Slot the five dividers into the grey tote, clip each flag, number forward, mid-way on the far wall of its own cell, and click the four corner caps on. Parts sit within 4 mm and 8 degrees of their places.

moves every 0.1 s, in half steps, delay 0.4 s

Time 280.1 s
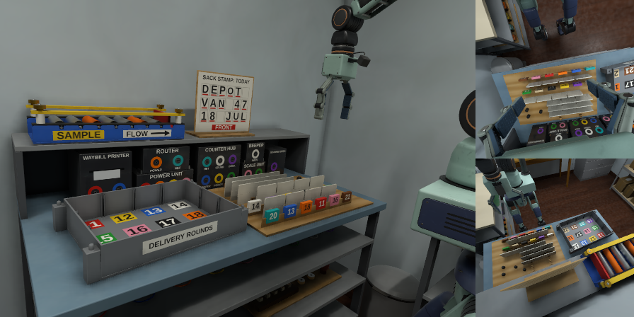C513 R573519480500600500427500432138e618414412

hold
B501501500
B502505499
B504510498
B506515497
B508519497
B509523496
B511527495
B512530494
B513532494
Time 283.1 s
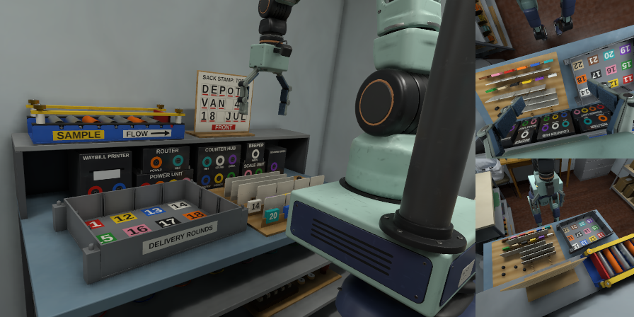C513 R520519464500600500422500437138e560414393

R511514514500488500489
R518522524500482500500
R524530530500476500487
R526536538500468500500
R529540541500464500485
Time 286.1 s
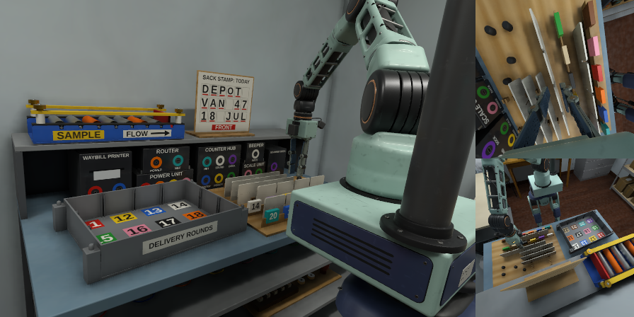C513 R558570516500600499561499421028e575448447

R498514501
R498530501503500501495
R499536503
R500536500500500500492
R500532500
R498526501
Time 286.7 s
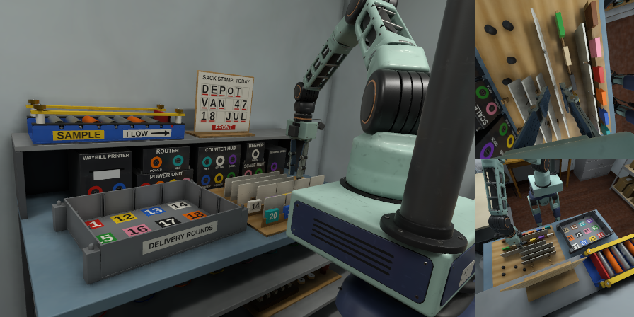C513 R558572516500600500561500421028e575450448

R500514500
hold
hold
hold
R500500500500500500481
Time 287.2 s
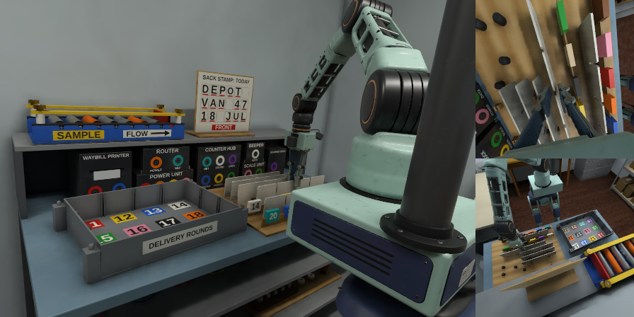C513 R558581517500600500561500421019e575454451

hold
hold
hold
hold
hold
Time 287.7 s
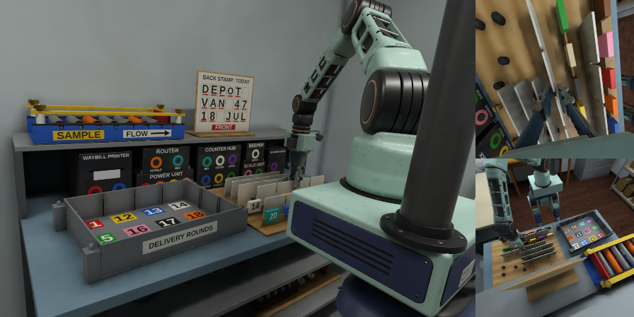C513 R558581516500600500561500421007e575454451

hold
hold
R500480500
R500458500
R500434500
R496420498
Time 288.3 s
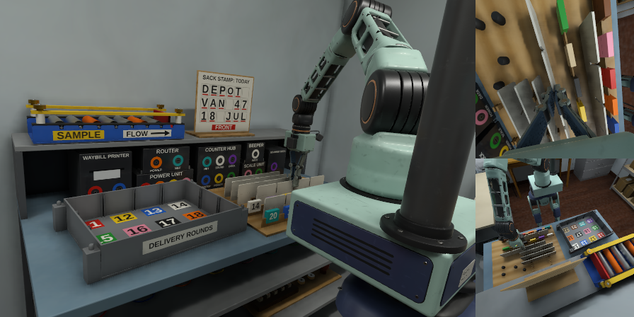C513 R558581516500600500561500421003e575454451

R481418489
R463426476
R439458460
R418486450500498500500
R410500444
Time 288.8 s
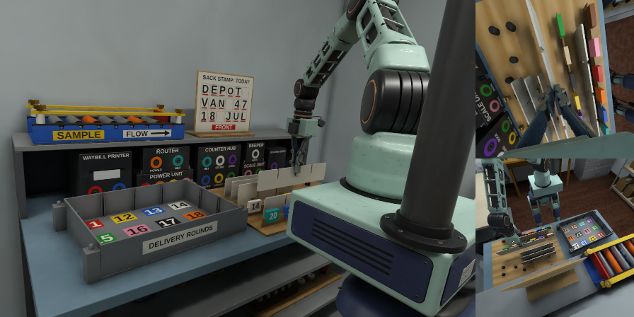C513 R556561515500600501561501421003e575444444

R410500444499498498500
R412500444
R411500443500498500500
R411500443
R410500444500498500500
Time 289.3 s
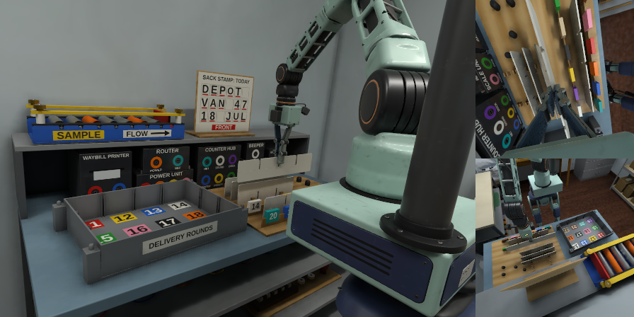C513 R533558501501600501562500422003e565436436

R411500445
R411500443498496501500
R410500441
R410500444500498500500
R410500444
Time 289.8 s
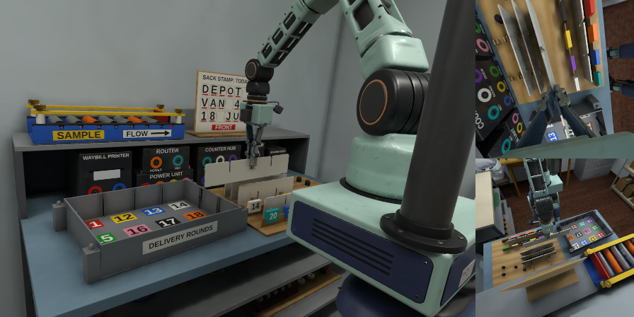C513 R511558487502600501563500423003e553433431

R411500443500498500500
R411500443501498502500
R411498445501498502500
R411498445500498500500
R412500444500498500500
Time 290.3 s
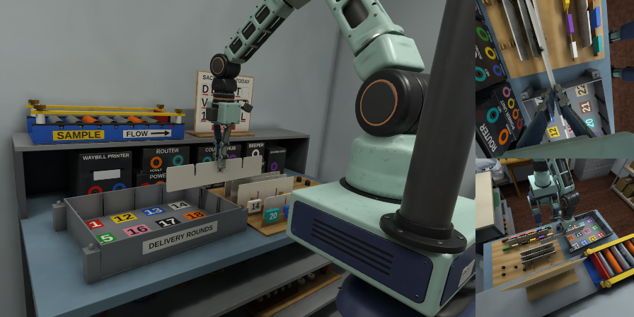C513 R486558471502600501565500424003e540434427

R411500443
R411498443501498502500
R420500449
R432502456500498500500
R450506470
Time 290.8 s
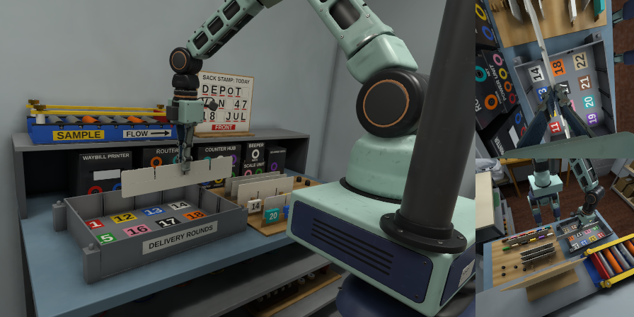C513 R461558455502600502566500425003e526438423

R472510482
R488506493
R496502498
hold
hold
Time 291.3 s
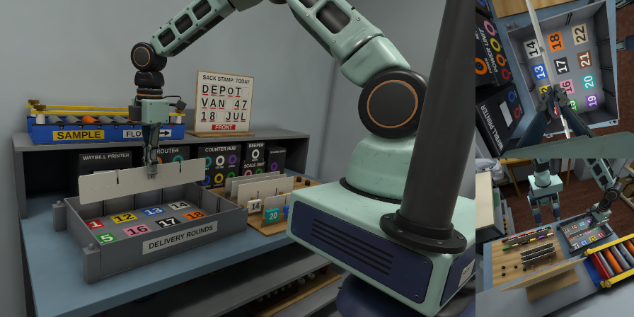C513 R445559445503600502567500426003e515443420

hold
R500502500
R503506501
R503510501500498500500
R503510501
R502508499
R500508500
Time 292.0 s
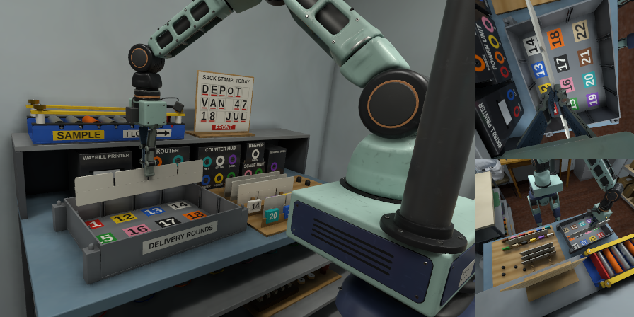C513 R444560444502600502567500426003e515444420

R499510498
R497508499
R495504496
R495502496
R497504495
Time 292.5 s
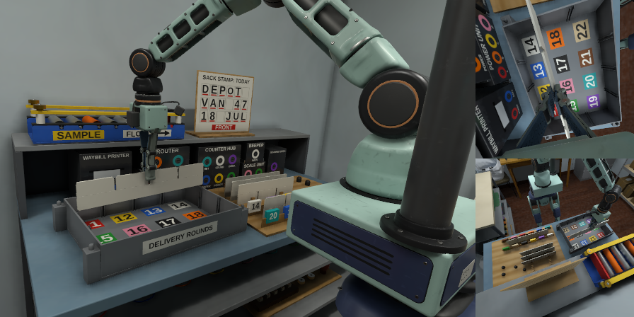C513 R445563444502600502568500426003e514445420

hold
R499504498498500501500
R499506498497500502500
R500510500497500502500
R500510500498500504500
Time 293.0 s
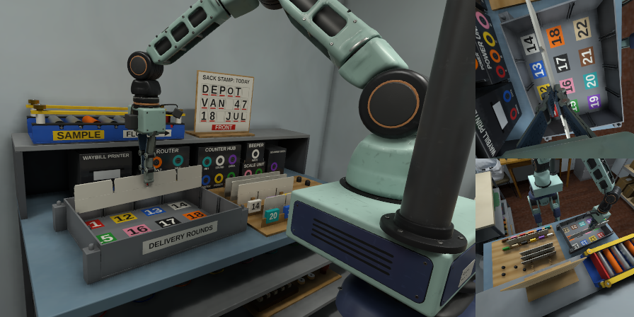C513 R444564444502600503568500426003e513446420

R500510500
R500506500
hold
hold
hold
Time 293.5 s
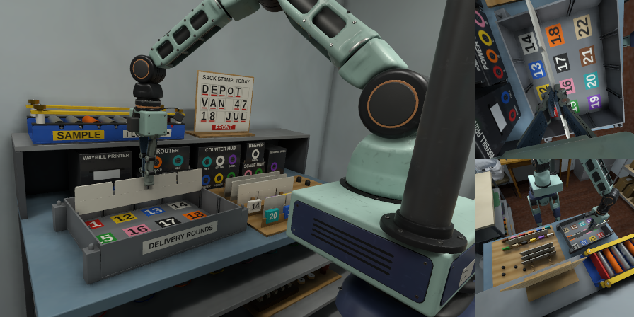C513 R444566444500600500568500426003e514446422

R500510500
R500522500
R500530500
R501534502
R501534502
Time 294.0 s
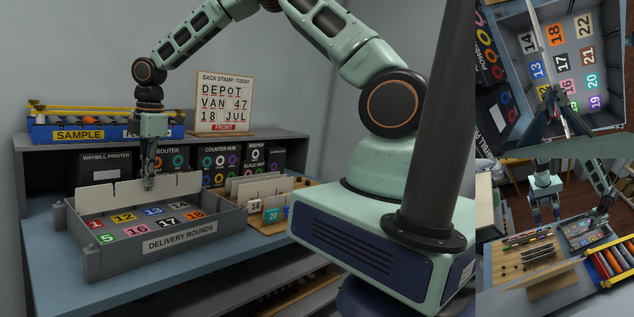C513 R444568444500600500568500426003e513447422

R500534500
R499530498
R500524500
R500518500
R500512500
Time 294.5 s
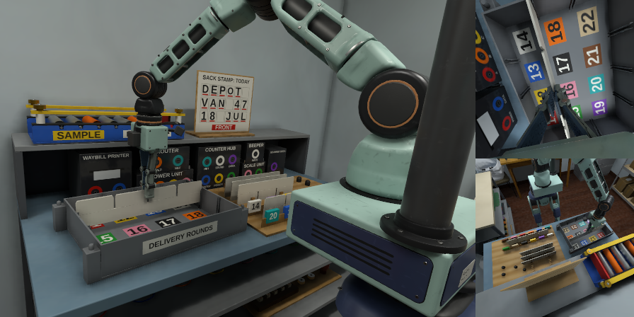C513 R445577444500600500568500426003e511452424

hold
hold
R500500500
hold
hold
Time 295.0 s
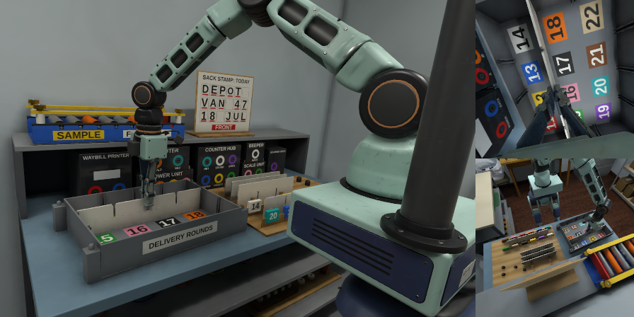C513 R444581444500600500568500426003e509454425

hold
R500500500500500500513
hold
hold
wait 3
R500482500
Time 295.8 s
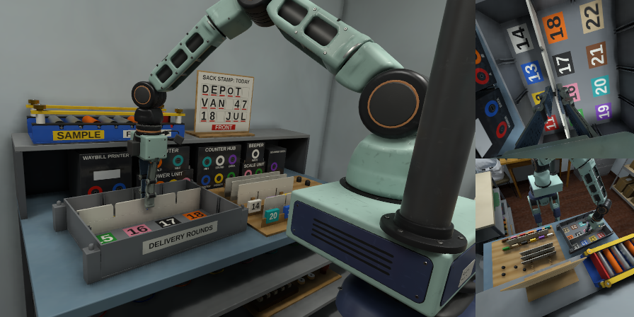C513 R444581444500600500568500426019e509454425

R504462502
R521446508
R542446514
R569464527
R592488536497502499500
R599500539497504499500
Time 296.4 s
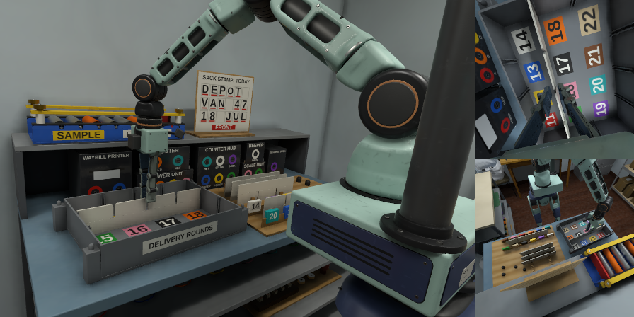C513 R446574445500600501568501426019e513449424

R599500539
R600500538
R601500540502502499500
R599500539
R600500538499502498500
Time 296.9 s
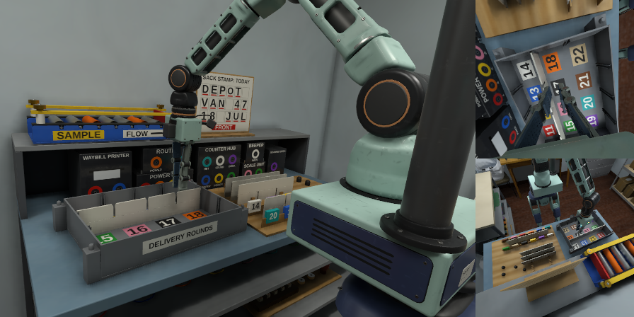C513 R470569454499600500566500425019e529439426

R603502539499504498500
R601500540499504498503
R601500540
R599500539
R600500538502502499500
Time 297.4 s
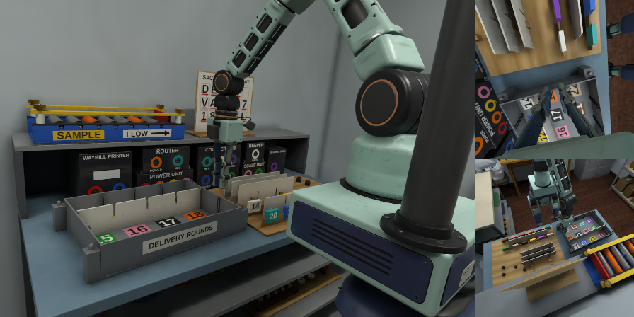C513 R501569466499600500564501423019e545433428

R601500540
R600500538501502497500
R600500538499504498500
R600500538
R600500538
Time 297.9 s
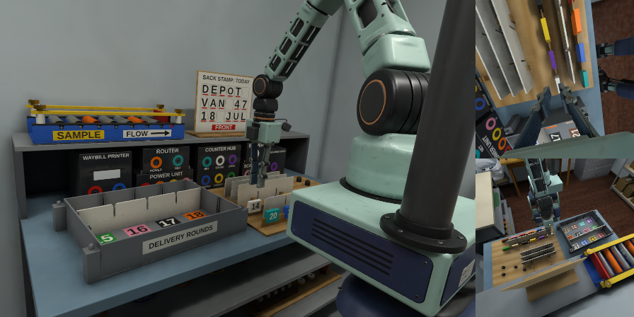C513 R526569476499600500563501423022e560431430

R588500534502502499500
R576500530
R559502522
R539506516
R519506507
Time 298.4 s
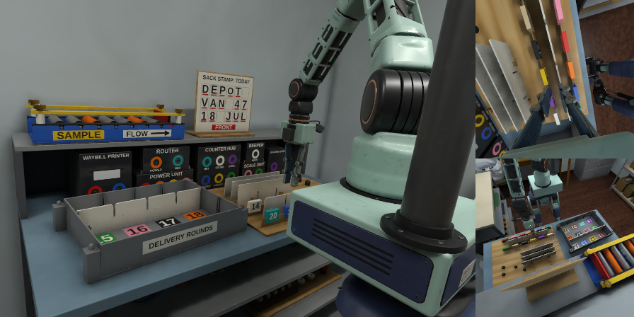C513 R553569486499600500562500421022e574432432

hold
hold
hold
hold
R498514501500502500500
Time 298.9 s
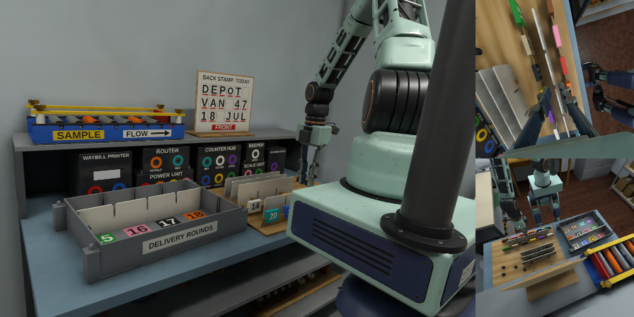C513 R562570489500600500561500421022e579434433

R497530499
R498536501
R500536500500500500497
R500532500
R500526500
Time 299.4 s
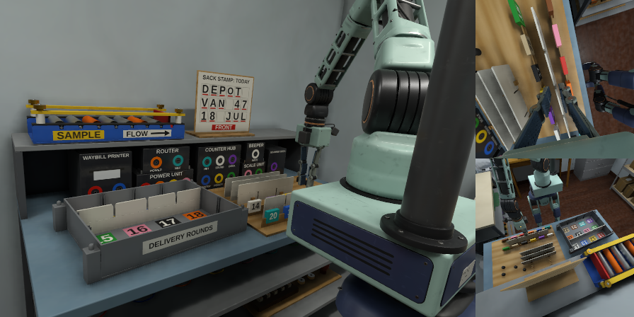C513 R562573489500600500561500420022e579435435

R500514500
hold
hold
hold
hold
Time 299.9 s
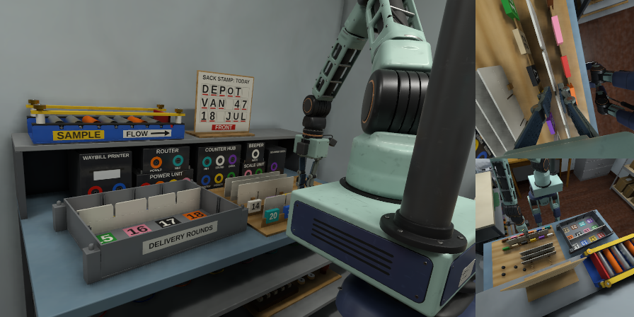C513 R562581489500600500561500420019e578440439

R500500500500500500481
hold
hold
hold
hold
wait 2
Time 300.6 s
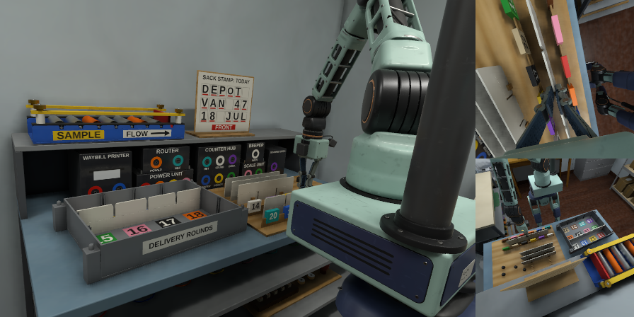C513 R562581489500600500561500420004e578440439

hold
R500480500
R500458500
R499438498
R496424498
R485418491
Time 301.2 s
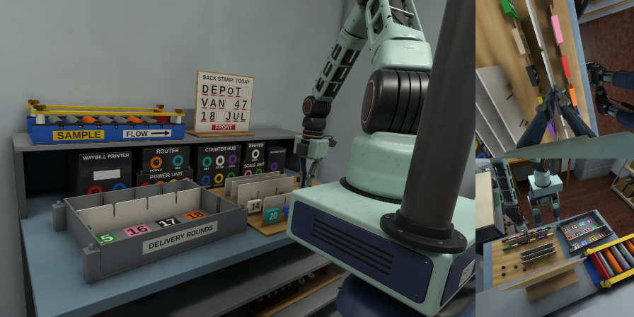C513 R562579489500600500561500420003e578439438

R465424479
R441456464499498498500
R419486452
R412502447500498500500
R411502445500498500500
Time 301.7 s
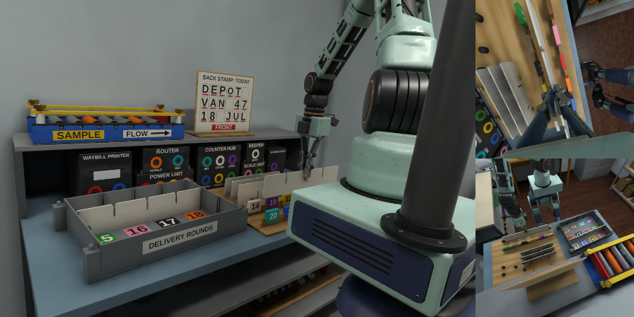C513 R558560487500600501561501420003e577428426

R412500447500498500500
R413500449500498500500
R412500447
R411500445500496500500
R413500446
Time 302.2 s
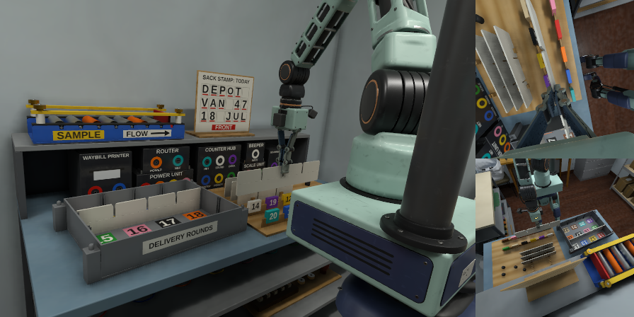C513 R535558473501600501562500422003e565424420

R412500447
R413500449498498501500
R413500449500496500500
R412500447
R412498447
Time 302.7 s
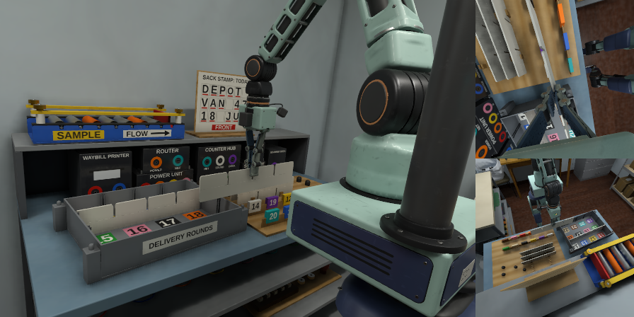C513 R510558458502600502564500423003e554423417

R412500447498498501500
R412500447500496500500
R412500447
R415500448501498502500
R422500452
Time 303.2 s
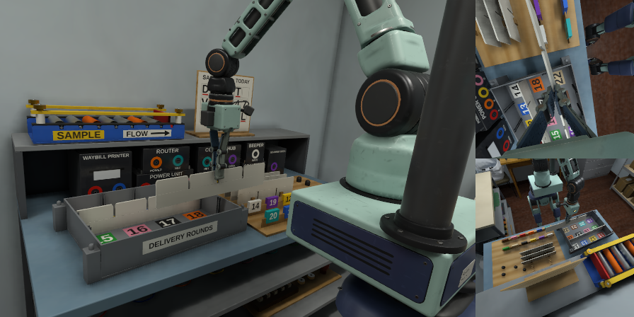C513 R486558443502600501565499424003e541426416

R432500460499498503500
R453506471498498501500
R473510484
R490508495
hold
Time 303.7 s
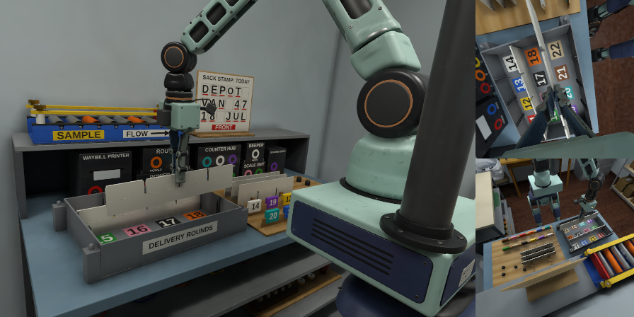C513 R462558429503600502567500426003e527431414

R500500500
hold
hold
R500502500
R499506498
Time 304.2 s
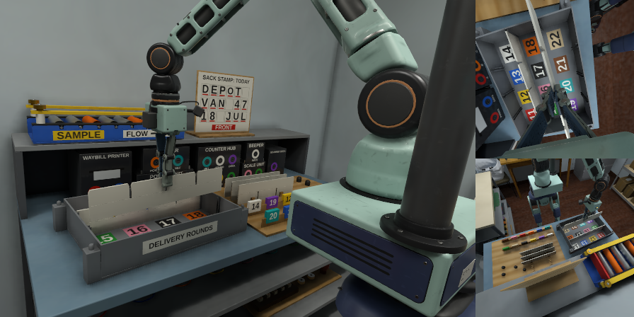C513 R460560428502600502567500426003e525433414

R501510497
R501510497
R500508500
R498508501
R498508501
R498506497503498501500
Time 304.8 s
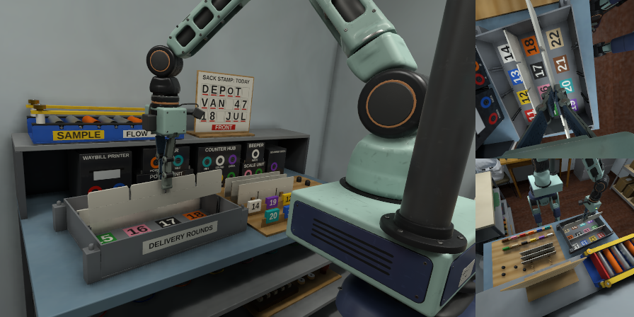C513 R460562428503600502567500426003e524434414

R497504495
R495502496500500500500
R496502498
R499504498498500501500
R499506498
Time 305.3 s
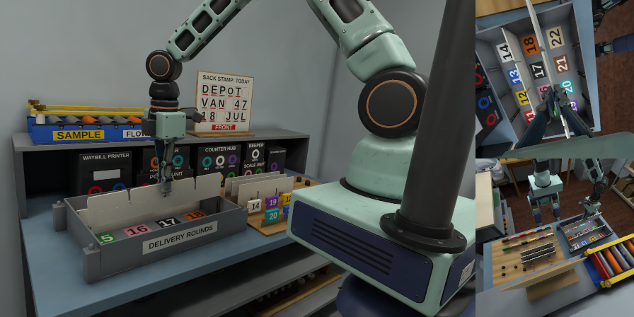C513 R459564427502600503568501427003e522434414

R500508500497500502500
R500510500
R500510500498500504500
R500508500
R500504500
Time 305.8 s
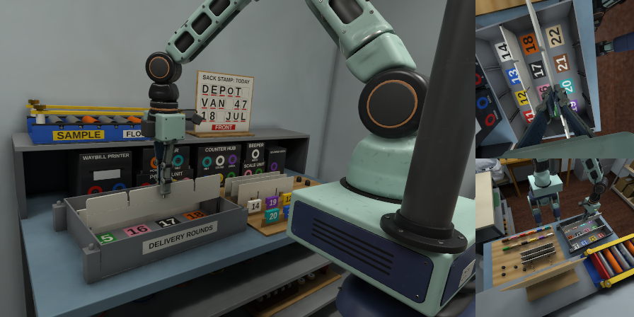C513 R459565427501600501568500426003e522435416

hold
hold
hold
R500510500
R500520500
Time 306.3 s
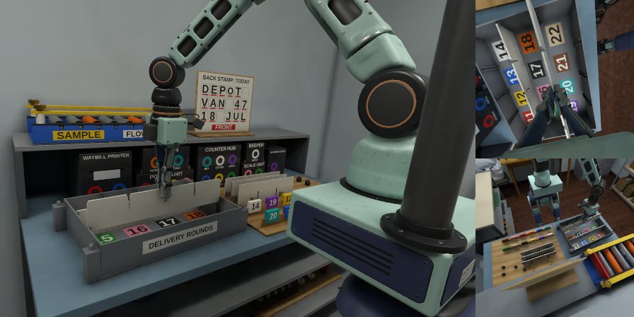C513 R459567427500600500568500426003e522436416

R501530502
R501534502
R501536502
R500534500
R500530500
R500524500
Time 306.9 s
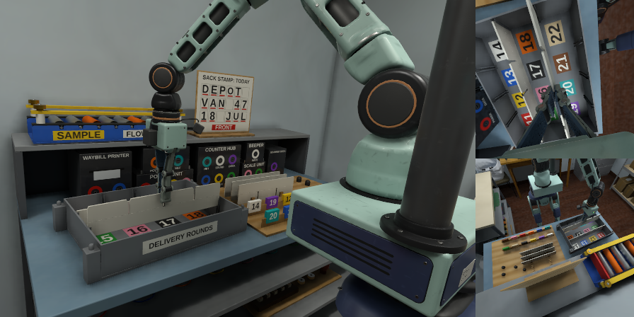C513 R459572427500600500568500426003e519439418

R500516500
R500510500
R500506500
hold
hold
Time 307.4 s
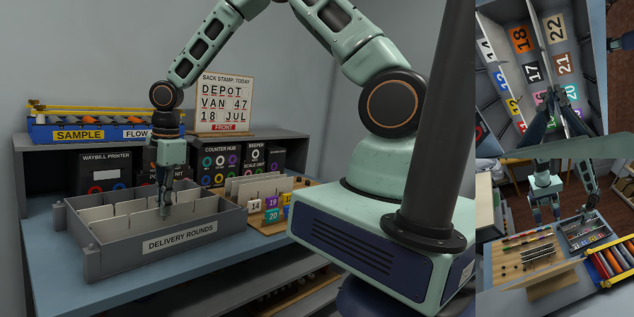C513 R459581427500600500568500426003e516443420

R500500500
hold
hold
hold
R500500500500500500513
hold
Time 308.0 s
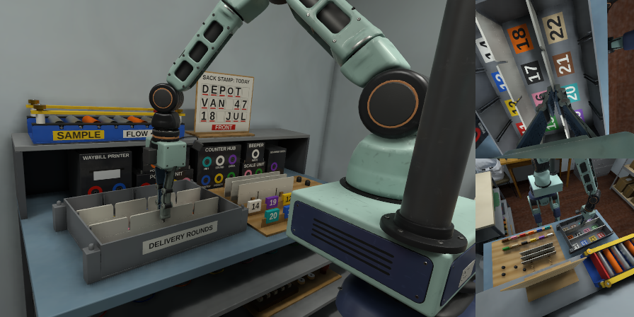C513 R459581427500600500568500426003e516443420

hold
hold
hold
hold
R500484500
R502464503
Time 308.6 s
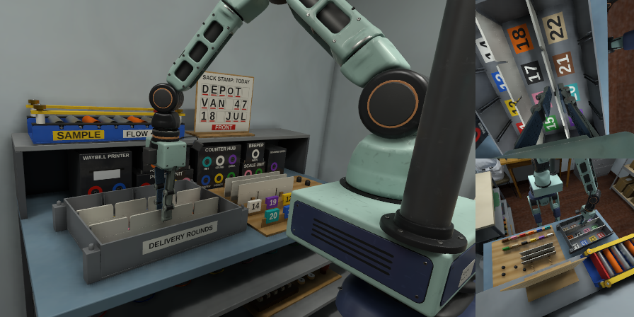C513 R459581427500600500568500426019e516443420

R514448515
R528446529
R547464551500502500500
R561488570500502500503
R569500579499502498500
R569500579499504498500
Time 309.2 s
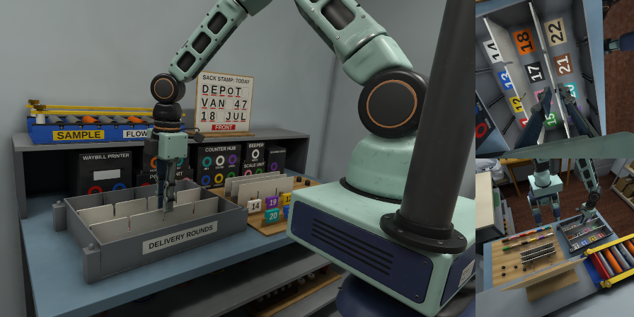C513 R462572430500600500568500426019e523437419

R571500578
R571500578500502500500
R571502578500502500500
R570502576500502500500
R570500576502502499503
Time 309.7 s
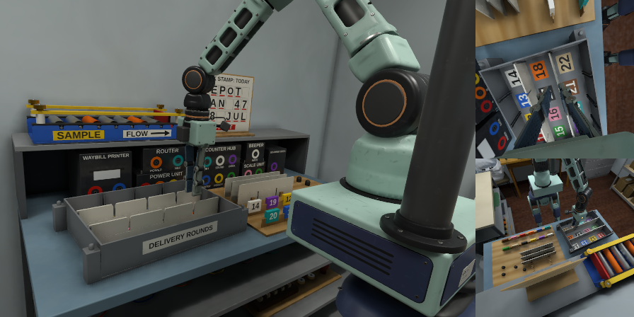C513 R479569449500600500566500425022e536435426

R569498579502504499500
R568498577
R571500578500502500500
R571500578500502500500
R568500577502504499500
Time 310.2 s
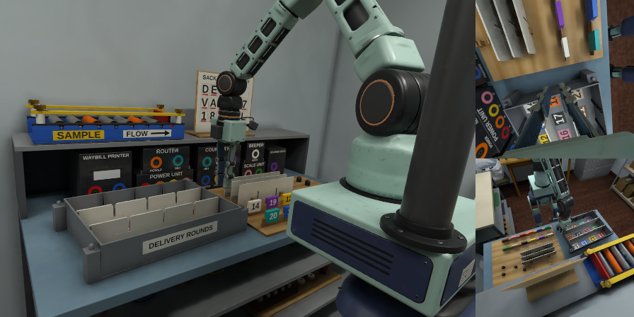C513 R499569471500600500564500423025e548436434

R568500577
R570500576502502499503
R563500569
R555500560500502500500
R540504544
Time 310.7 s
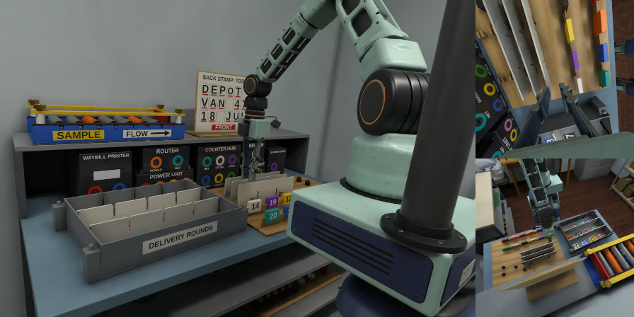C513 R518569492500600500562500422025e560441441

R524506527502502499500
R511504514
hold
hold
hold
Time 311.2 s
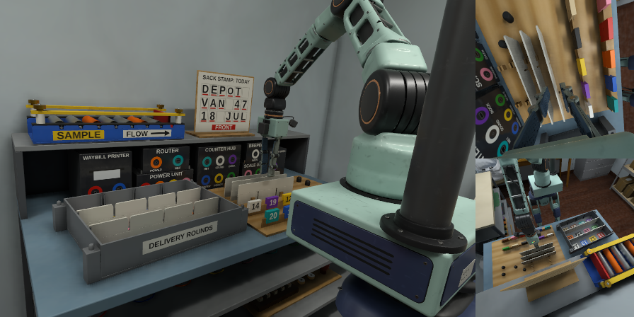C513 R533570508500600499561500421028e566447446

hold
R499514498
R499530498500498500495
R499538498
R500534500500500500492
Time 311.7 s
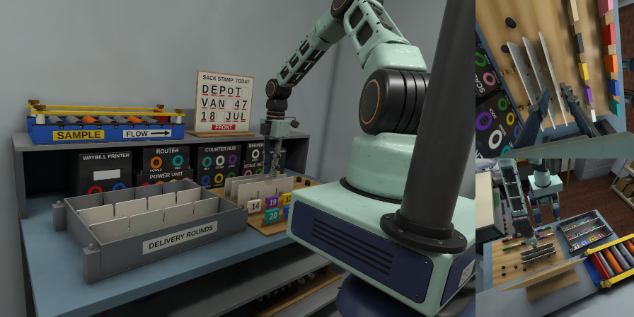C513 R533570509500600500560500420028e566447447

R500530500
R500524500
R500514500
hold
hold
